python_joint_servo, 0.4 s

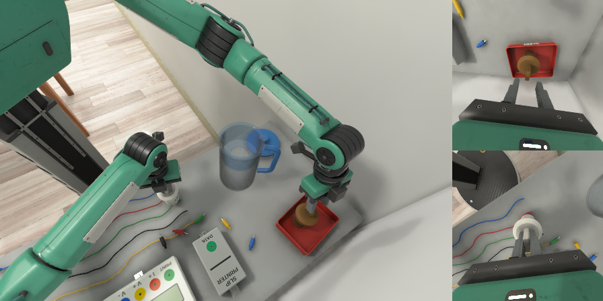R joints 42 19 -82 108 -136 94 -44, 390 5 877, 0 1 -100, 80 60 1, 10. L joints 63 11 -62 46 58 -72 -11, 802 114 944, 19 -16 -97, 63 78 0, 36. Torso joints 798. Base. Camera 655 -168 1507, -21 50 -84, 91 41 2
right.servo_j([0.733, 0.334, -1.429, 1.880, -2.373, 1.638, -0.761])
right.gripper.move(0.010)
left.servo_j([1.096, 0.194, -1.077, 0.795, 1.019, -1.252, -0.184])
left.gripper.move(0.036)
torso.move(0.798)
base.move(0.000, 0.000, 0.000)

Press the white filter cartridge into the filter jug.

right.servo_j([0.751, 0.335, -1.416, 1.917, -2.350, 1.673, -0.742])
right.gripper.move(0.000)
left.servo_j([1.096, 0.195, -1.077, 0.798, 1.019, -1.253, -0.182])
